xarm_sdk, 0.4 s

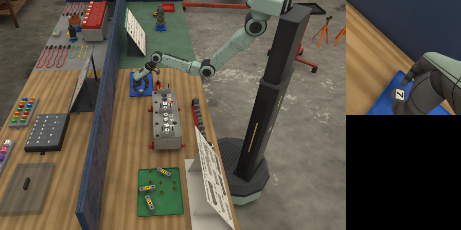R 667 343 43, 0 0 -100, 65 76 0, 25, tips 20 25 148, 20 87 150, 7 52 89, -13 48 79. Base. Camera -453 1496 1247, 44 -60 -67, -80 -60 2
arm.set_servo_cartesian([667.5, 343.0, 43.2, -179.9, -0.1, 139.3])
arm.set_gripper_position(186)
arm.move_thumb(20.0, 25.4, 148.4)
arm.move_index(20.3, 87.0, 150.1)
arm.move_middle(7.5, 52.3, 88.6)
arm.move_ring(-13.1, 48.4, 79.0)
base.move(0.0, 0.0, 0.0)

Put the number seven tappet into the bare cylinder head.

arm.set_servo_cartesian([667.8, 343.0, 34.0, -180.0, -0.1, 139.3])
arm.set_gripper_position(193)
arm.move_thumb(19.2, 26.3, 148.3)
arm.move_index(19.5, 86.1, 149.9)
arm.move_middle(7.9, 52.3, 89.1)
arm.move_ring(-12.6, 48.5, 79.7)
base.move(0.2, 0.0, 0.0)
